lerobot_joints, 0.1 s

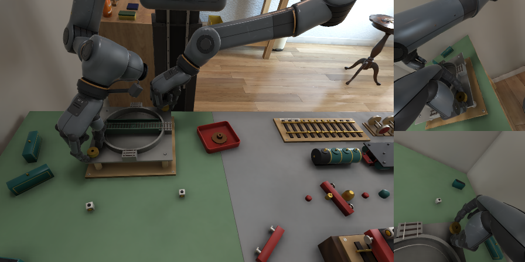R joints 7 26 -24 112 -8 -95 70, 531 -272 79, 0 -1 -100, 73 -68 0, 15, tips 16 25 124, 25 68 125, 6 45 64, -14 43 57. L joints 66 45 -94 125 42 -39 30, 376 -84 78, 2 0 -100, -18 98 0, 8, tips 16 -29 123, 25 -63 125, 6 -44 71, -13 -40 63. Torso joints 687. Base. Camera 904 -112 510, -68 18 -71, 17 98 9
{"right_j1.pos": 7.4, "right_j2.pos": 26.2, "right_j3.pos": -23.7, "right_j4.pos": 111.6, "right_j5.pos": -8.3, "right_j6.pos": -94.8, "right_j7.pos": 69.7, "right_grip.pos": 16, "right_thumb_x.pos": 15.9, "right_thumb_y.pos": 24.8, "right_thumb_z.pos": 123.9, "right_index_x.pos": 25.4, "right_index_y.pos": 68.2, "right_index_z.pos": 124.7, "right_middle_x.pos": 5.6, "right_middle_y.pos": 45.1, "right_middle_z.pos": 64.3, "right_ring_x.pos": -13.5, "right_ring_y.pos": 42.6, "right_ring_z.pos": 56.6, "left_j1.pos": 65.6, "left_j2.pos": 45.2, "left_j3.pos": -93.8, "left_j4.pos": 125.1, "left_j5.pos": 42.3, "left_j6.pos": -39.4, "left_j7.pos": 29.5, "left_grip.pos": 8, "left_thumb_x.pos": 15.8, "left_thumb_y.pos": -29.1, "left_thumb_z.pos": 122.8, "left_index_x.pos": 24.9, "left_index_y.pos": -62.8, "left_index_z.pos": 124.6, "left_middle_x.pos": 5.6, "left_middle_y.pos": -44.1, "left_middle_z.pos": 71.4, "left_ring_x.pos": -13.2, "left_ring_y.pos": -40.3, "left_ring_z.pos": 63.3, "t1.pos": 687.2, "forward.pos": 0.0, "left.pos": 0.0, "turn_left.pos": 0.0}

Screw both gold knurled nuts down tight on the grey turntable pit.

{"right_j1.pos": 4.2, "right_j2.pos": 31.4, "right_j3.pos": -22.0, "right_j4.pos": 115.7, "right_j5.pos": -0.1, "right_j6.pos": -85.1, "right_j7.pos": 57.6, "right_grip.pos": 19, "right_thumb_x.pos": 15.9, "right_thumb_y.pos": 22.2, "right_thumb_z.pos": 123.4, "right_index_x.pos": 25.2, "right_index_y.pos": 69.6, "right_index_z.pos": 124.7, "right_middle_x.pos": 5.6, "right_middle_y.pos": 43.5, "right_middle_z.pos": 72.1, "right_ring_x.pos": -13.5, "right_ring_y.pos": 41.7, "right_ring_z.pos": 61.5, "left_j1.pos": 77.3, "left_j2.pos": 43.7, "left_j3.pos": -99.3, "left_j4.pos": 121.9, "left_j5.pos": 66.4, "left_j6.pos": -29.8, "left_j7.pos": 4.9, "left_grip.pos": 0, "left_thumb_x.pos": 18.4, "left_thumb_y.pos": -43.2, "left_thumb_z.pos": 118.5, "left_index_x.pos": 24.1, "left_index_y.pos": -47.6, "left_index_z.pos": 119.1, "left_middle_x.pos": 5.6, "left_middle_y.pos": -44.1, "left_middle_z.pos": 69.1, "left_ring_x.pos": -13.2, "left_ring_y.pos": -40.3, "left_ring_z.pos": 61.0, "t1.pos": 687.1, "forward.pos": 0.0, "left.pos": 0.0, "turn_left.pos": 0.0}
